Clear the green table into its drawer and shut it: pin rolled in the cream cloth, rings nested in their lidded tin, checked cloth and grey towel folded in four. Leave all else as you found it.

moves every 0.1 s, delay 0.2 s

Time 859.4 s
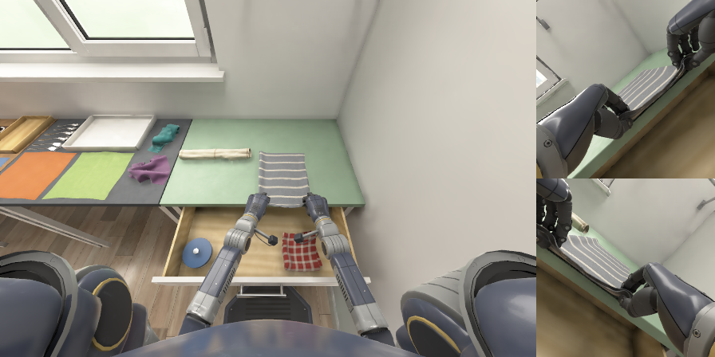C554 R541668338493584555489445583000t517542622i522556625m505557625r487552622l473553609e561626213 L498668338519584551471554421000t515460623i520445625m504445625r488451622l472449609e453629220 E500554

R499484498498500500500 L500483498498500500500
R499482498497500500500 L500481498497500500500
R500480498497500500500 L500480498497500500500
R500480497497500499500 L500479497497500500500
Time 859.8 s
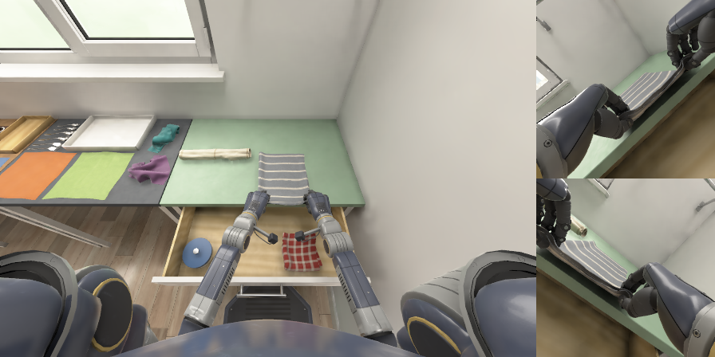C554 R541662338493585553489447584000t517542622i522556625m505557625r487552622l473553609e562625213 L498662338519585549471552420000t515460623i520445625m504445625r488451622l472449609e454628220 E500554

R499480497497500499500 L499479497497500500500
R499479497497500500500 L499479497498500500500
R499478498497500500500 L499479498498500500500
R499478498497500500500 L499479498497500500500
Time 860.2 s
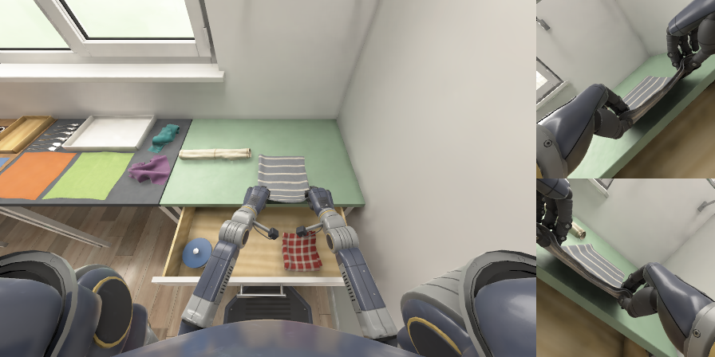C554 R541654337494587549489451586000t517542622i522556625m505557625r487552622l473553609e562625213 L498654337519587545471549418000t515460623i520445625m504445625r488451622l472449609e454628220 E500554

R498478498497500500500 L497478498497500500500
R497477498498500500500 L497477497498500500500
R496477497498500500500 L496477497498500500500
R496477497498500500500 L496476497498500500500
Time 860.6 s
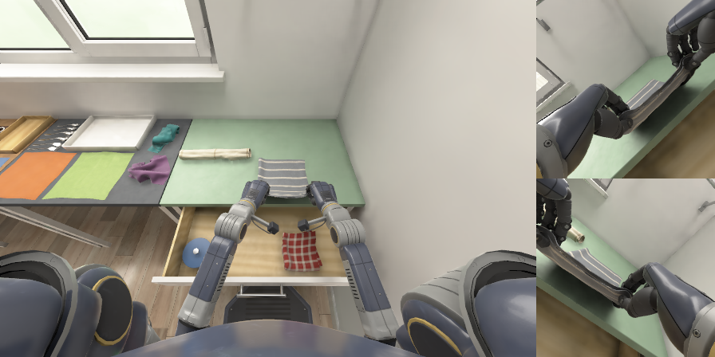C554 R540644336493589545489455589000t517542622i522556625m505557625r487551622l473553609e561627216 L498644336518589541471545416000t515460623i520445625m504445625r488451622l472449609e453629223 E500554

R495476498498500500500i498489496 L495476497498500500500
R495475498498500500500 L495476498498500500500
R495475498498500500500 L495476498497500500500
R495476498497500500500m500495498 L495476498
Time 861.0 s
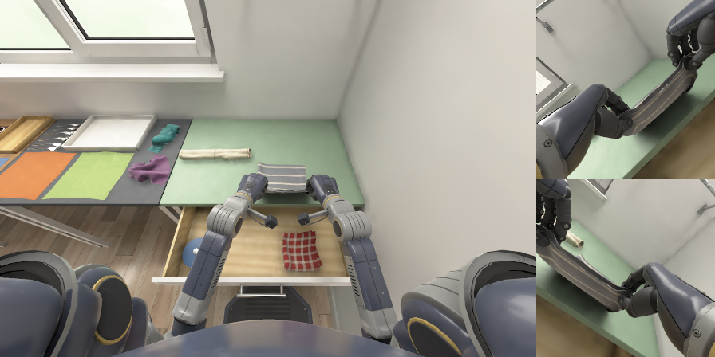C554 R539635335493590542489457590000t517542622i522556625m505557625r487551622l473553609e560628219 L496635335518590539471543415000t515460623i520445625m504445625r488451622l472449609e452631227 E500554

R495476498 L495476498498500500500
R494476497498500500500 L495476497498500500500
R493476497498500500500i499488496r500499500 L494477496498500500500
R492477497498500500500 L492479497498501500500
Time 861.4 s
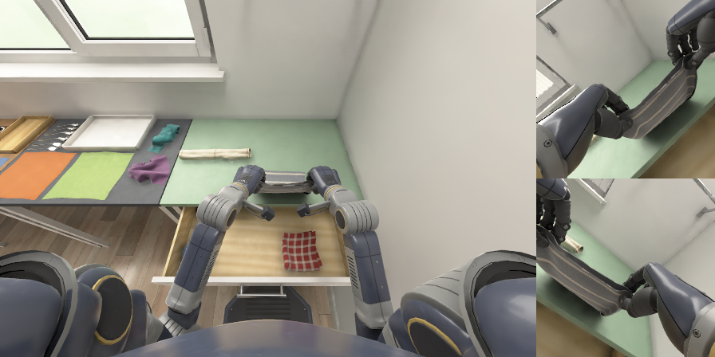C554 R537623334493592539489461591000t516542622i521556625m504557625r487551622l473553609e556631230 L494623335518592536471540413000t515460623i520445625m504445625r488451622l472449609e445633240 E500554

R491479498498500500500t501513495m500495498 L490480497497501500500
R489482498498500500500l500499500 L488481497
R487483497498500500500m500495498 L487483497499500500500e487497521
R485484496 L485485497499499500500e488496517
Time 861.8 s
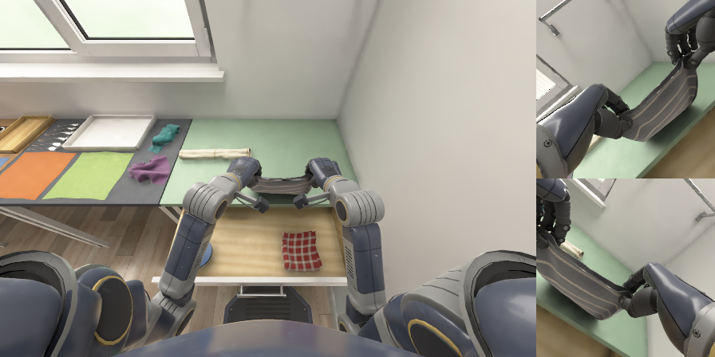C554 R533615334493593536490463592000t516542622i520556626m504557625r487551622l473553609e554633238 L491615333518593533470537412000t515460623i520445625m504445625r488451622l472449609e441632249 E500554

R484485496499500500500i500488495 L483485497498500500500
R482486497498500500500m500495498 L482486496
R482486497t501514494 L482487496499500500500
R482487497 L482487497
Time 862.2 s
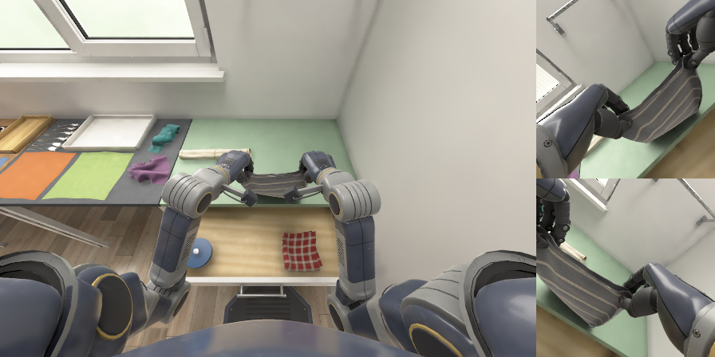C554 R526608332493594534490465593000t516542622i521556626m504556625r487551622l473552609e548632252 L483608332519593530470535411000t515460623i520445625m504445625r488451622l472449609e436631258 E500554

R482487496499499500500 L483487497499500500500
R483488496498499500500 L483489496498500500500
R483490496 L483490496
R484493496499500500500 L484493496
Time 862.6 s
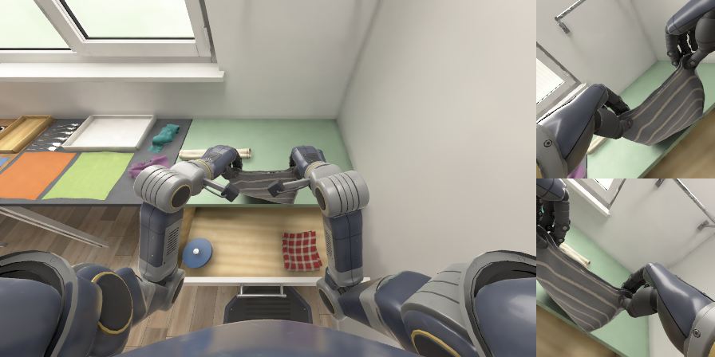C554 R518602331493594532489467594000t516542622i521556626m504556625r487551622l473552609e543630261 L476602331519594529471534410000t515460623i520445625m504445625r488451622l472449609e432629263 E500554

R484496496 L485497496
R486500495 L486501495
R487504495 L487504495499500500500
R487506495 L488505495
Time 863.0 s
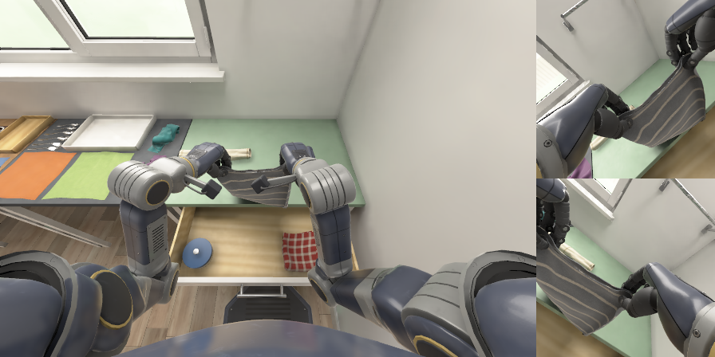C554 R511600330493595531489468594000t516542622i521556626m504556625r487551622l473552609e540629263 L469600330519594528471533410000t515460623i520445625m504445625r488451622l472449609e431629261 E500554

R487506495 L488506496
R489508496 L489508496
R491510496 L491510496
R494512497 L495511497
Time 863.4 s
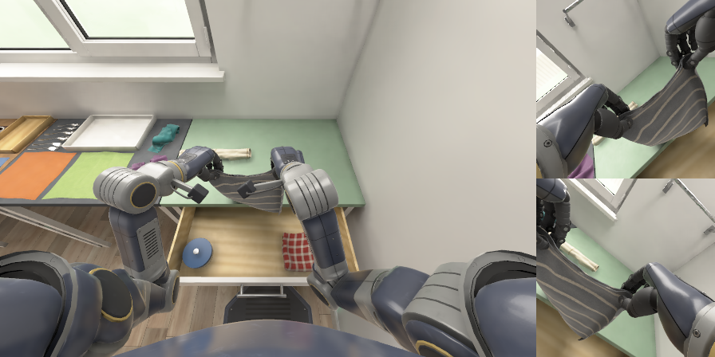C554 R505602328493595531489468594000t516542622i521556626m504556625r487551622l473552609e540630261 L463603328519594527471532410000t515460623i520445625m504445625r488451622l472449609e434631255 E500554

R497513497 L497513498
R499515498 L499515498
R500517498 L500517498
R501517498 L500517499
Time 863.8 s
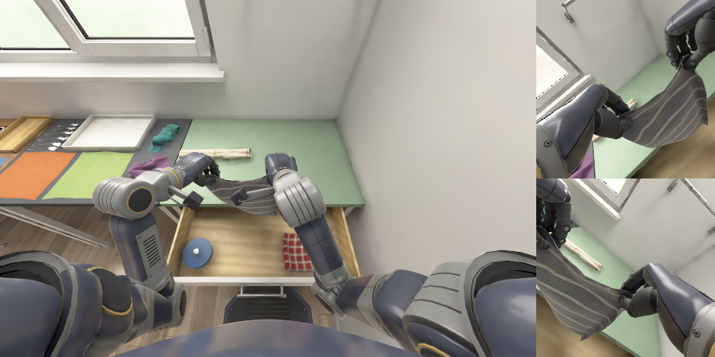C554 R503608328493595531489469594000t516542622i521556626m504556625r487551622l473552609e544631256 L461608328519594527471532410000t515460623i520445625m504445625r488451622l472449609e441632247 E500554

R502517499 L500517499
R501517499 L501517498
R501518498 L501517498
R501518498 L500517499
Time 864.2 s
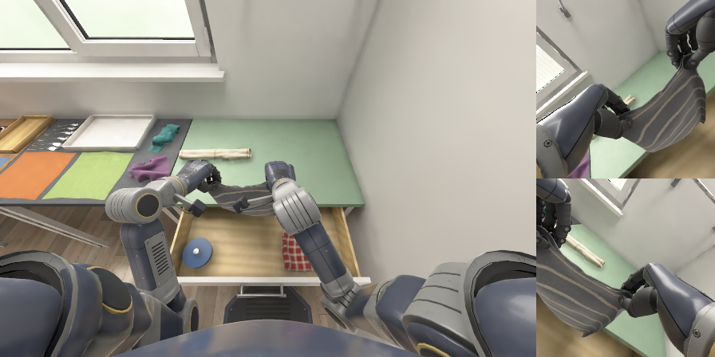C554 R503615328493595531489469594000t516542622i521556626m504556625r487551622l473552609e548632251 L460615328519594527471532410000t515460623i520445625m504445625r488451622l472449609e448633240 E500554

R500516499 L500516499
R500510499 L500510498
hold
L500500499
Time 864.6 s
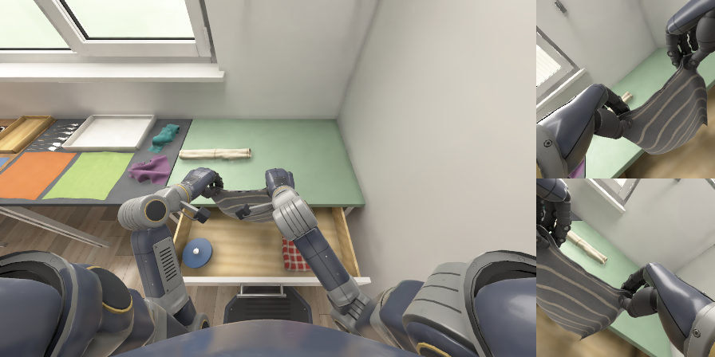C554 R503623327493595531489469594000t516542622i521556626m504556625r487551622l473552609e553633244 L460624327519594527471532410000t515460623i520445625m504445625r488451622l472449609e457631233 E500554

hold
hold
hold
hold
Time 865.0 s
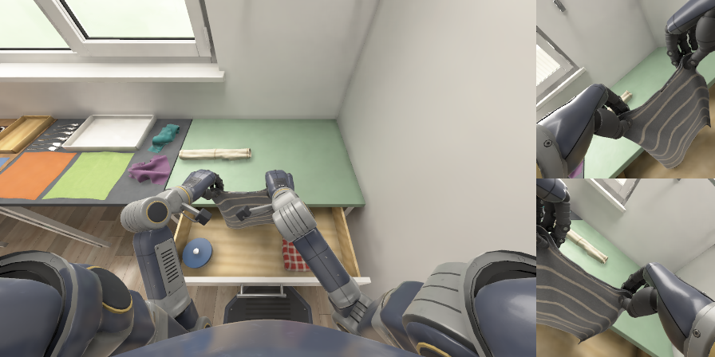C554 R503624327493595531489469594000t516542622i521556626m504556625r487551622l473552609e553633244 L460624327519594527471532410000t515460623i520445625m504445625r488451622l472449609e457631232 E500554

hold
hold
hold
hold
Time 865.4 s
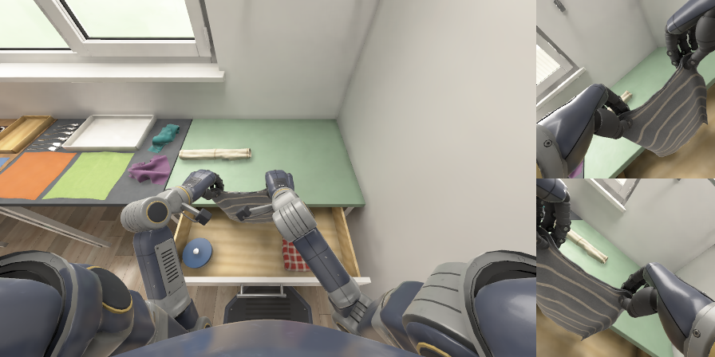C554 R503624327493595531489469594000t516542622i521556626m504556625r487551622l473552609e553633244 L460624327519594527471532410000t515460623i520445625m504445625r488451622l472449609e457631232 E500554

hold
hold
hold
hold
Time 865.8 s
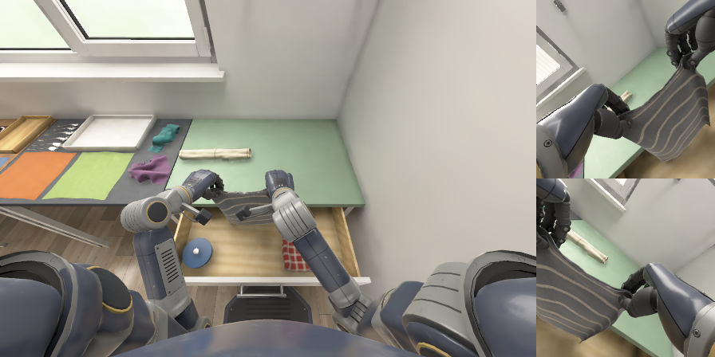C554 R503624327493595531489469594000t516542622i521556626m504556625r487551622l473552609e553633244 L460624327519594527471532410000t515460623i520445625m504445625r488451622l472449609e457631232 E500554

hold
hold
hold
hold
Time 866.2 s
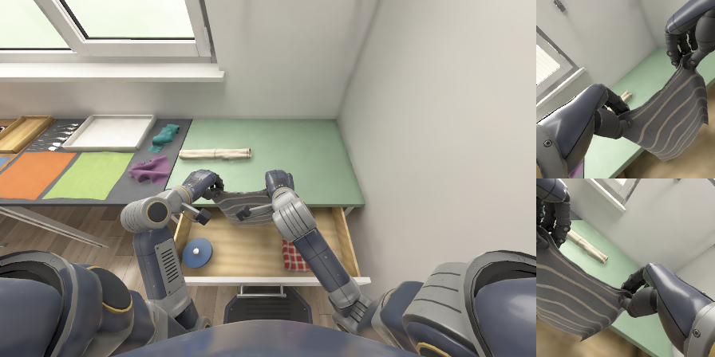C554 R503624327493595531489469594000t516542622i521556626m504556625r487551622l473552609e553633244 L460624327519594527471532410000t515460623i520445625m504445625r488451622l472449609e457631232 E500554

hold
hold
hold
hold
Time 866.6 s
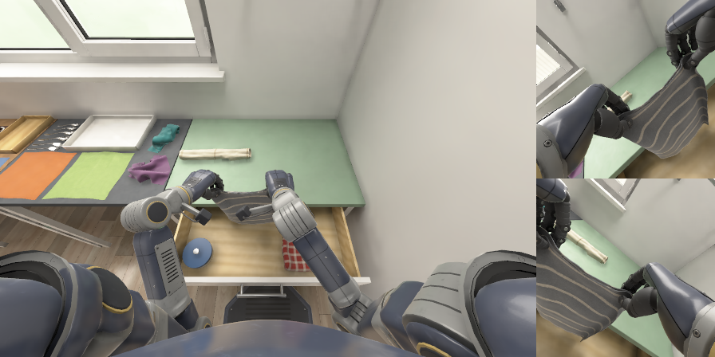C554 R503624327493595531489469594000t516542622i521556626m504556625r487551622l473552609e553633244 L460624327519594527471532410000t515460623i520445625m504445625r488451622l472449609e457631232 E500554

hold
hold
hold
hold
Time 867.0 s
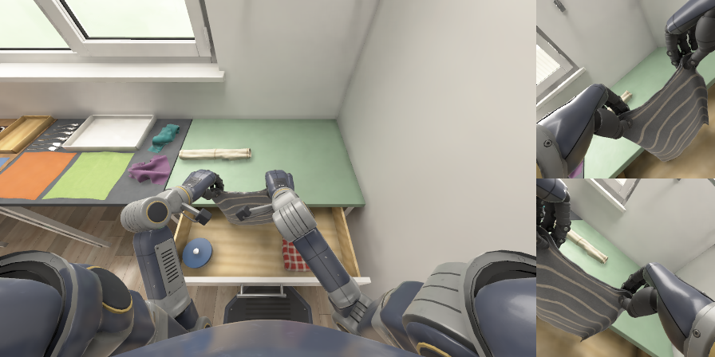C554 R503624327493595531489469594000t516542622i521556626m504556625r487551622l473552609e553633244 L460624327519594527471532410000t515460623i520445625m504445625r488451622l472449609e457631232 E500554

hold
hold
hold
hold
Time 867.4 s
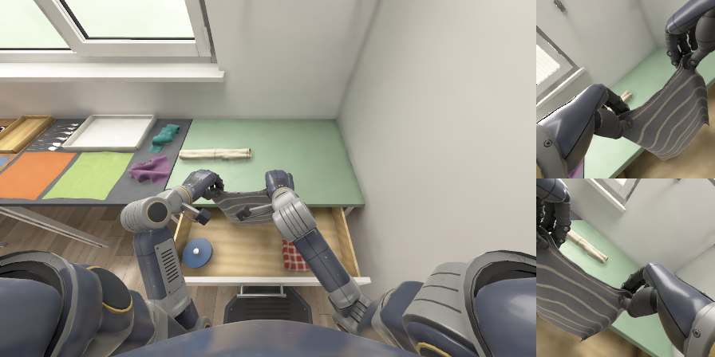C554 R503624327493595531489469594000t516542622i521556626m504556625r487551622l473552609e553633244 L460624327519594527471532410000t515460623i520445625m504445625r488451622l472449609e457631232 E500554

hold
hold
hold
hold
hold
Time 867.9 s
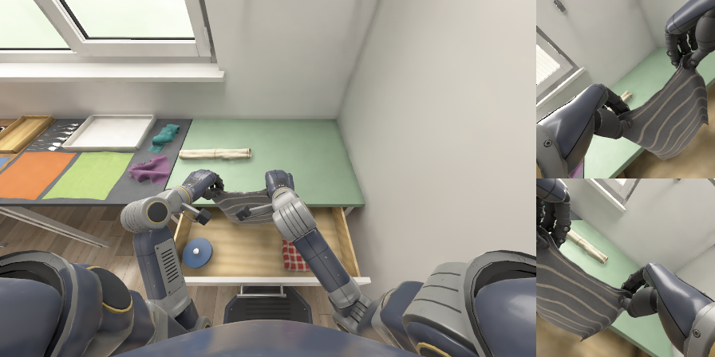C554 R503624327493595531489469594000t516542622i521556626m504556625r487551622l473552609e553633244 L460624327519594527471532410000t515460623i520445625m504445625r488451622l472449609e457631232 E500554

hold
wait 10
Le507500502
hold
Le510499503
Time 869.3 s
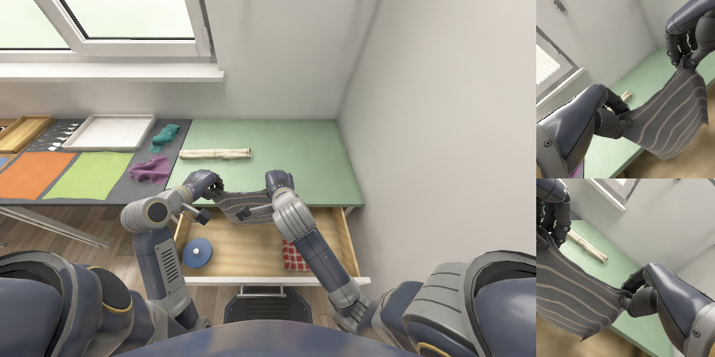C554 R503624327493595531489469594000t516542622i521556626m504556625r487551622l473552609e553633244 L460624327519594527471532410000t515460623i520445625m504445625r488451622l472449609e458631233 E500554

Le512498503
Le512498504
Le511498504
R499502499 L499501500
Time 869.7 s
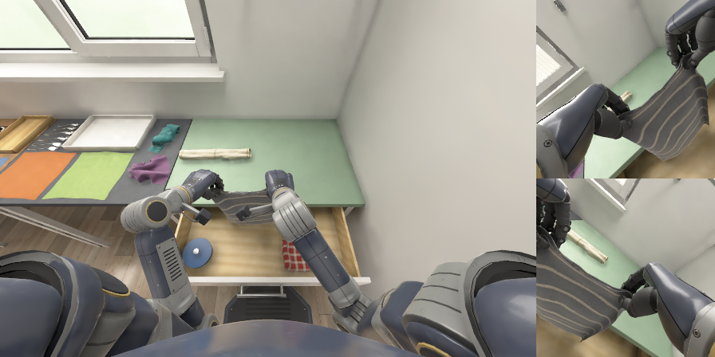C554 R503624327493595531489468594000t516542622i521556626m504556625r487551622l473552609e553633244 L460624327519594527471532410000t515460623i520445625m504445625r488451622l472449609e463630234 E500554

R497504499 L497503501
R497505498 L496504500501500501500
R497505498 L496504498
R498504495500501500500 L498504495500500500500
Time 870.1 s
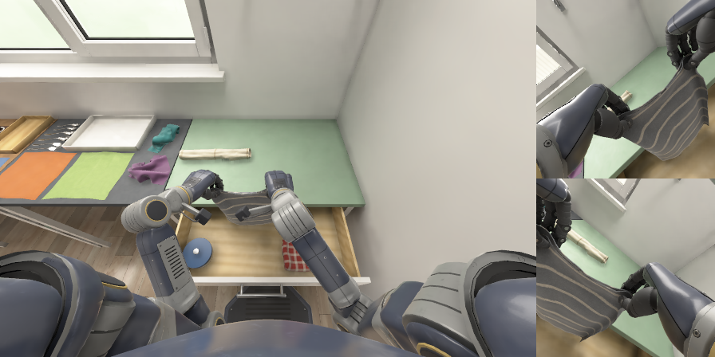C554 R502625327493595531489469594000t516542622i521556626m504556625r487551622l473552609e554633244 L459625328518594527471532410000t515460623i520445625m504445625r488451622l472449609e465630234 E500554

R499503492 L499504492
R500503490 L500503489499500500500
R500503488499500500500 L500503488
R500503487 L500503487499500500500e519492496
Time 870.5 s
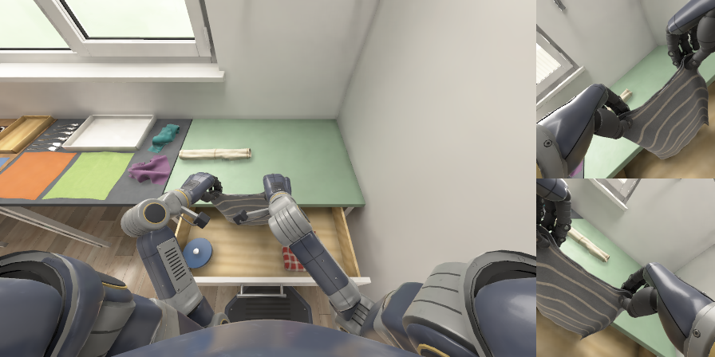C554 R501627325493595531490469594000t516542622i521556626m504556625r487551622l473552609e555633242 L459627325518594527471532410000t515460623i520445625m504445625r488451622l472449609e471628232 E500554

R500503487 L500503487
R500503487499500500500 L500503487499500500500
R500503487 L500503487
R500503487499500500500 L500503487499500501500
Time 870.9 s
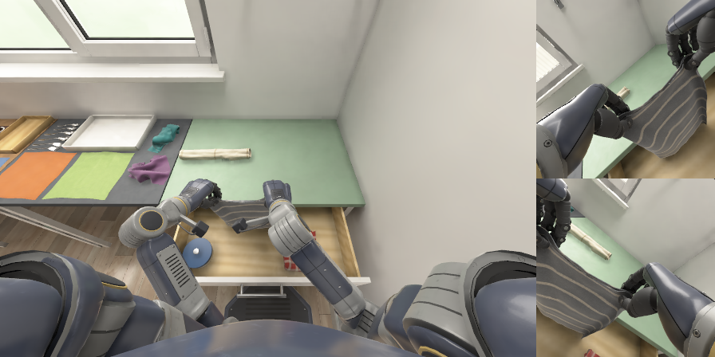C554 R501629320493595530490470595000t516542622i521556626m504556625r487551622l473552609e558632239 L458629320518595526471531409000t515460623i520445625m504445625r488451622l472449609e479625230 E500554

R500502487499500500500 L500503487
R500503487 L500503487498500500500
R500504487499500500500 L500503487
R500503488 L500503488
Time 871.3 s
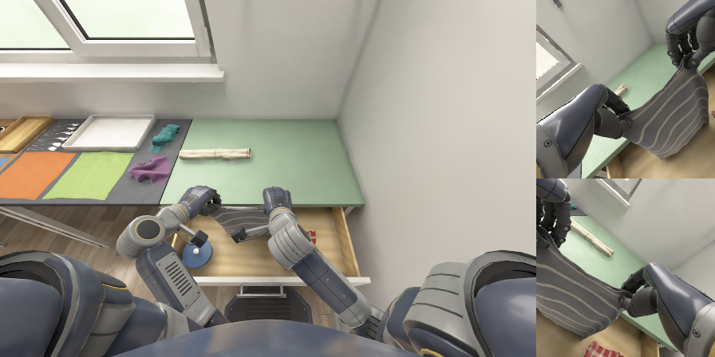C554 R501630315493596528490471595000t516542622i521556626m504556625r487551622l473552609e561632236 L458630315518595525471529409000t515460623i520445625m504445625r488451622l472449609e484621227 E500554

R499504488499500500500 L500504488499500500500
R499505488499500500500 L500505488e516489498
R500505488 L500506488499500500500e519487501
R500506488499500500500 L500506488499500500500e517488501
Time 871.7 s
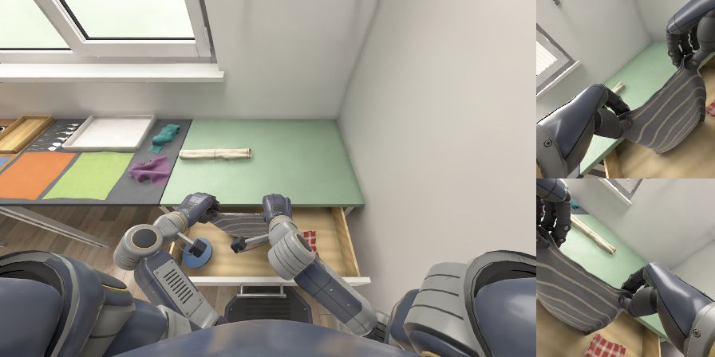C554 R501632310493596527490472596000t516542622i521556626m504556625r487551622l473552609e564631234 L458632310518596523471528409000t515460623i520445625m504445625r488451622l472449609e490617225 E500554

R500507488498500500500 L500507488498500500500e514489501
R500508488 L500508489e512490500
R500508489498500500500 L500508489498500500500i500512496
R500509489 L499509489
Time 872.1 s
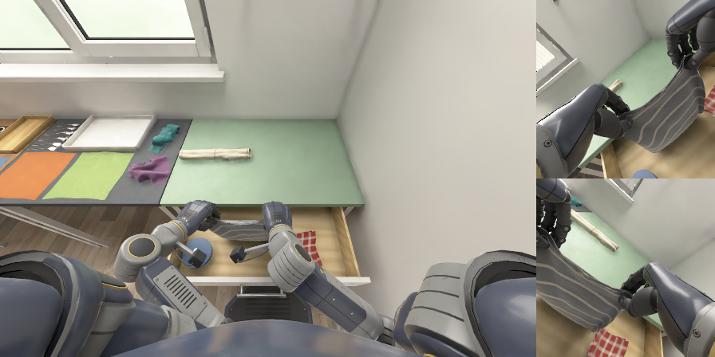C554 R501635305493597525490474596000t516542622i521556626m504556625r487551622l473552609e567630231 L458635305518596522471526408000t515460623i520445625m504445625r488451622l472449609e496612225 E500554

R499509489498500500500 L499510490498500500500l500501500
R499510489 L500510490t502483493i499512495r500501500
R500511490498500500500 L500510490498500500500
R500511490 L500510490
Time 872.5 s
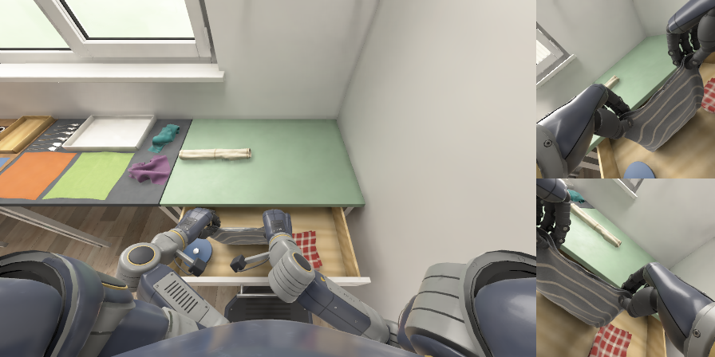C554 R501639300493597523490477597000t516542622i521556626m504556625r487551622l473552609e570629229 L458639301518596519471524407000t515460623i521446626m504445625r488451622l472449610e499608224 E500554

R499510490499499500500 L500510490498500500500
R500510489498499500500 L500511490e506494500
R500511489498500500500 L499511490498500500500e506494501
R500511490498500500500e507498500 L499510489e508493505
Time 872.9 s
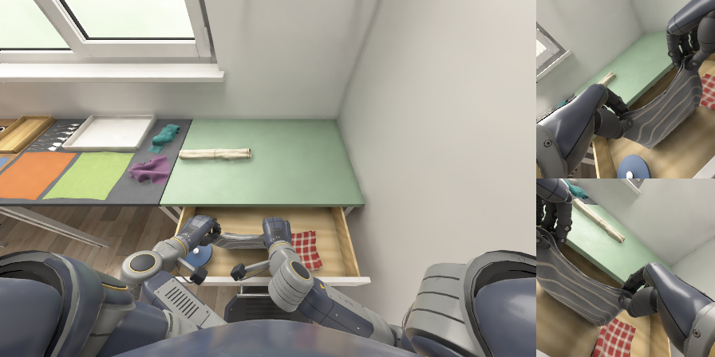C554 R501644296493598521489479597000t516542622i521556626m504556625r487551622l473552609e574628227 L458644297518597517471522407000t515460623i520445626m504445625r488452622l472450609e501606223 E500554

R500510490 L500510490499500500500e508494505
R500510490498500500500 L500511490498500500500e505495502
R499510490 L499511490e503496500
R499511490498500500500 L499511490498500500500
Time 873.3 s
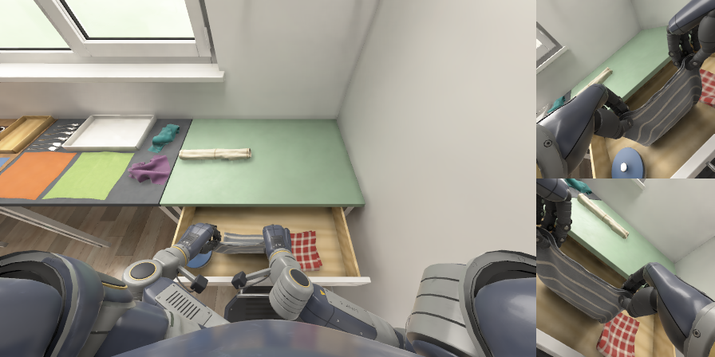C554 R501648292493598518490481598000t516542622i521556626m504556625r487551622l473552609e576627226 L458648293518597515471520406000t515460623i520446626m504445625r488452622l472450609e504603224 E500554

R500511489 L500511490498500500500
R500511489498500500500 L500510490
R500511490 L500510489498500500500
R499510490499500500500 L500511489
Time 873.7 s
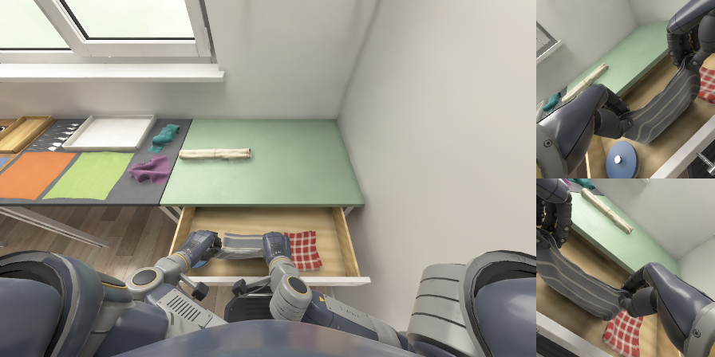C554 R501653288493598516490484598000t516542622i521556626m504556625r487551622l473552609e579626225 L458653289518598513471517406000t515460623i520446626m504445625r488452622l472450609e505602224 E500554

R499510490498500500500 L499511490498500500500
R500511490 L499510490
R500511490498500500500 L499510490498500500500e502499502
R500510489 L500511490e502499502
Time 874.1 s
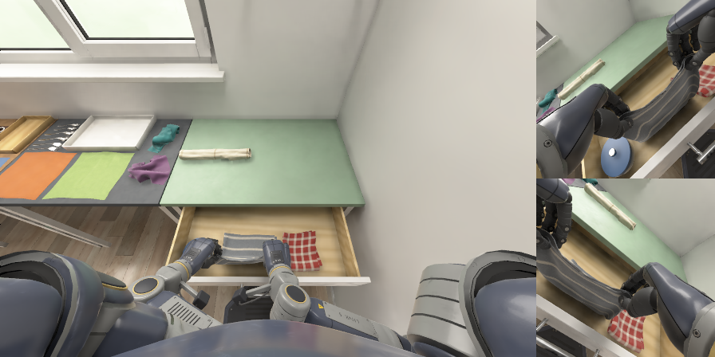C554 R500658283492599513490486599000t516542622i521556626m504556625r487551622l473552609e581624224 L458658284518598510471515405000t515460623i520446626m504445625r488452622l472450609e505601223 E500554

R500510490498500500500 L500511491498500500500e501499501
R499511490 L500511490
R499511490498500499500 L499510490498500501500
R500507493 L499507493
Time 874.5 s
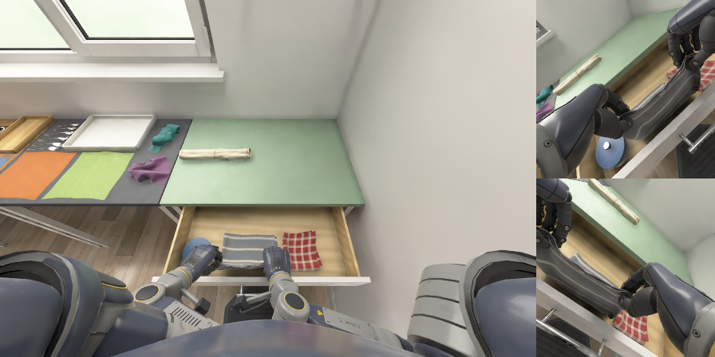C554 R501663279492599510490489599000t516542622i521556626m504556625r487551622l473552609e582623223 L458663280518598507471512405000t515460623i520446626m504445625r488452622l472450609e506600224 E500554

hold
hold
hold
hold
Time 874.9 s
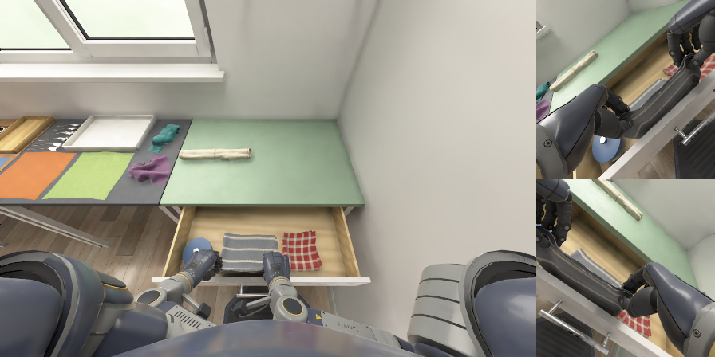C554 R501665276493599509490490599000t516542622i521556626m504556625r487551622l473552609e583623223 L458665277517598506471511405000t515460623i520446626m504445625r488452622l472450609e506600223 E500554

hold
R499500500
L499500500
hold
L500500500
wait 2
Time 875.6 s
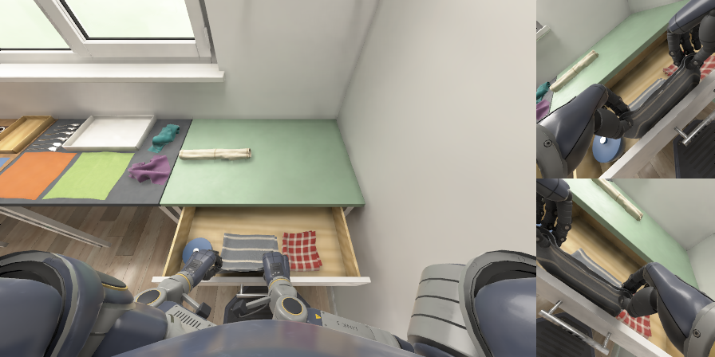C554 R500665277493599509490490599000t516542622i521556626m504556625r487551622l473552609e582623223 L458665277517598506471511405000t515460623i520446626m504445625r488452622l472450609e506600223 E500554

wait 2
R500504504499500500500 L499504504499500499500
R500508509498500501500 L499509508498501499500
R500510511498500501500 L499510510498500500500
R499509510498500500500 L500510510498500500500
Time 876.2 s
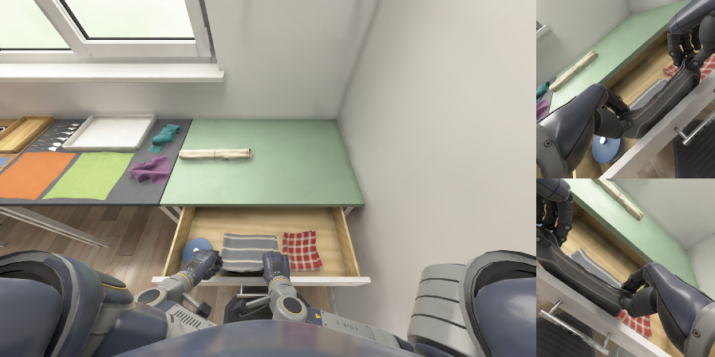C554 R500666277493599508490491599000t516542622i521556626m504556625r487551622l473552609e582623223 L458666278518598505471510405000t515460623i520446626m504445625r488452622l472450609e505601224 E500554

R499509510498500500500 L500510510497500500500
R500510510498500500500 L499510510
R500510510498500500500 L499510510498500500500e496507506
R500510510498500500500 L500510509497500500500
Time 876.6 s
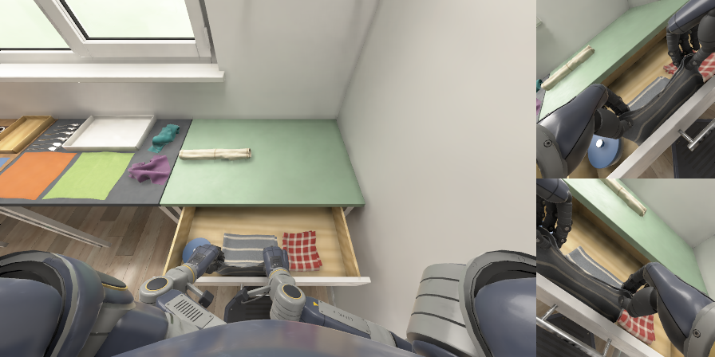C554 R500671282492600505490495599000t516542622i521556626m504556625r487551622l473552609e580624223 L458671283518598501470506405000t515460623i520446625m504445625r488452622l472450609e502605224 E500554

R499509510498500500500 L500510509
R500509510498500500500 L499509510498500500500
R500509509498500500500 L499509509498500500500
R500510509498500500500 L500510509498500500500
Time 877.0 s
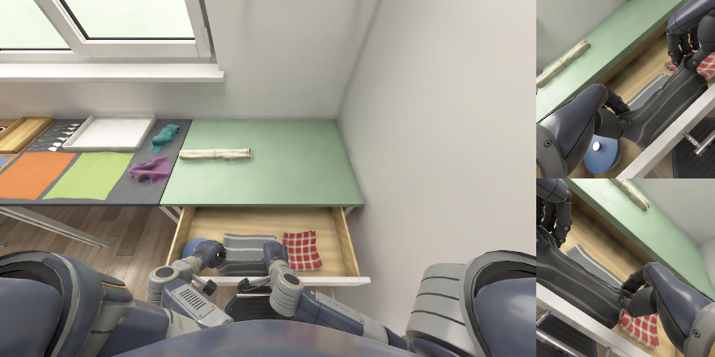C554 R500675286493600502490498599000t516542622i521556626m504556625r487551622l473552609e578625223 L458675287518598498470503405000t515460623i520446625m504445625r488452622l472450609e500608226 E500554

R500510510498500500500 L500510509498500500500
R500510510498500500500 L500510509497500500500
R500510509498500500500 L500509510
R500509509498500501500 L499509509498500500500
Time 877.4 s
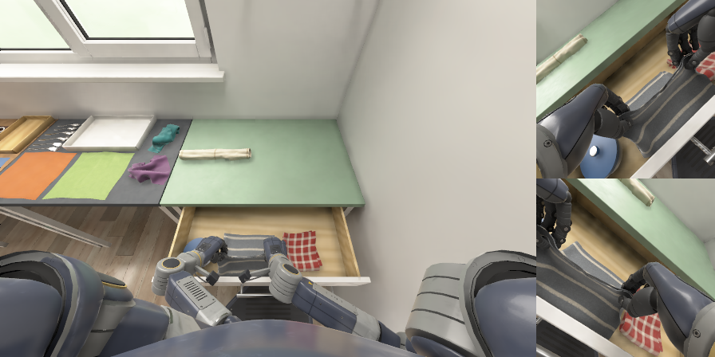C554 R500680291492600498490502599000t516542622i521556626m504556625r487551622l473552609e575627225 L458680291518598494470500405000t515460623i520446625m504445625r488452622l472450609e496612228 E500554

R499509509497500501500 L500510509498500500500e495507507
R500509509497500500500 L500510509498500500500
R500509509498500500500 L500509509498500500500
R500509509498500500500 L499509509498500500500
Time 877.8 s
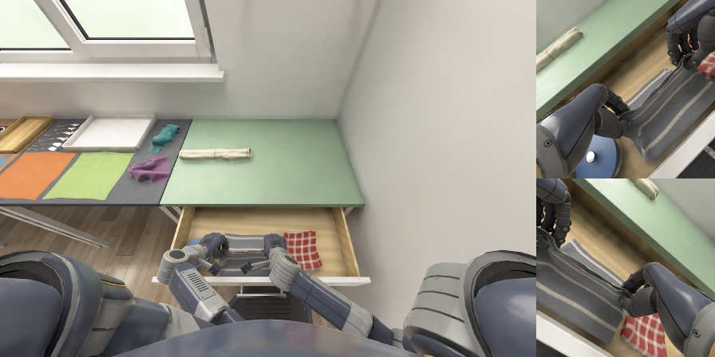C554 R500684294492599494490505599000t516542622i521556626m504556625r487551622l473552609e572628226 L458684295518598491470496405000t515460623i520446625m504445625r488452622l472450609e494614229 E500554

R500509508498500500500 L500509508498500500500
R500509508498500500500 L500509508498500500500
R500510508498500500500 L500509508498500500500
R499509509498500500500 L500509509498499500500
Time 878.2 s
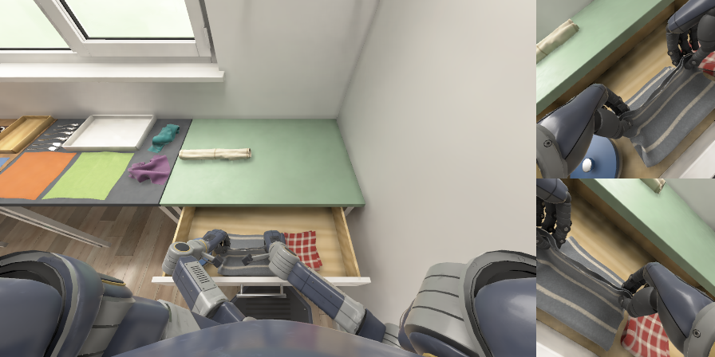C554 R501688299492599490489509599000t516542622i521556626m504556625r487551622l473552609e569629228 L458689299518597487470493405000t515460623i520446625m504445625r488452622l472450609e490618231 E500554

R500509509498500500500 L501509509498499500500
R500509508498500500500 L500509508498500500500
R500509508498500500500 L500509508498500500500
R500509508498500500500 L500509509498500500500
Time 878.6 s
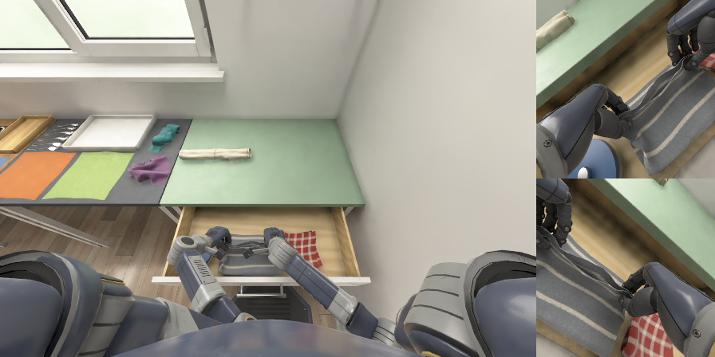C554 R500693303492599487489512599000t516542622i521556626m504556625r487551622l473552609e565631231 L458693303518597483471489405000t515460623i520446625m504445625r488452622l472450609e486621233 E500554

R500509509498500500500 L500509508498500500500e491505507
R500509508498500500500 L500509508498500500500e492505507
R500508507498500500500 L500508507498500500500
R501507506 L500507506
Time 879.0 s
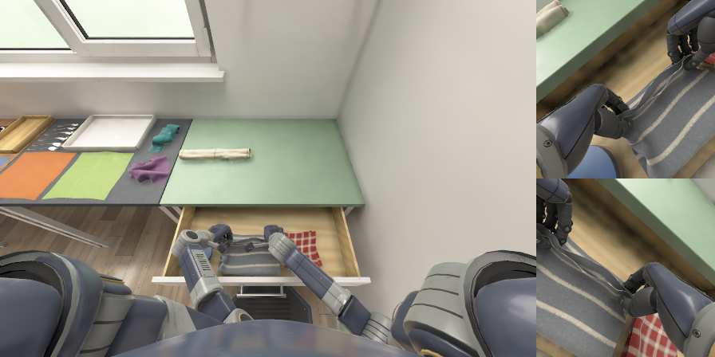C554 R500697307492598483489516598000t516542622i521556626m504556625r487551622l473552609e562632233 L458697307519596480470486406000t515460623i520446625m504445625r488452622l472450609e482624236 E500554

R500505505 L500506504
R500505503500500500500 L500505503
R500505502 L500504503
R500504503 L500504503
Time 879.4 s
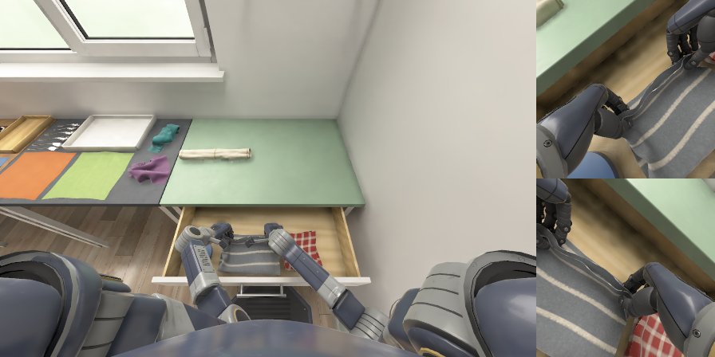C554 R501700309492598482489517598000t516542622i521556626m504556625r487551622l473552609e560632235 L458700309519596478470484406000t515460623i520446625m504445625r488452622l472450609e479626236 E500554

R500504503 L500504503
R500503502 L500504502
R500502501
hold
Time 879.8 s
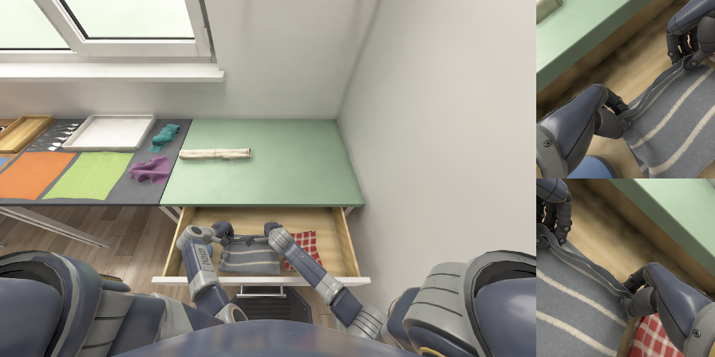C554 R501702311492598482489518598000t516542622i521556626m504556625r487551622l473552609e559632236 L458702311519596478470484406000t515460623i520446625m504445625r488452622l472450609e477626237 E500554

hold
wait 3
R501499498
hold
hold
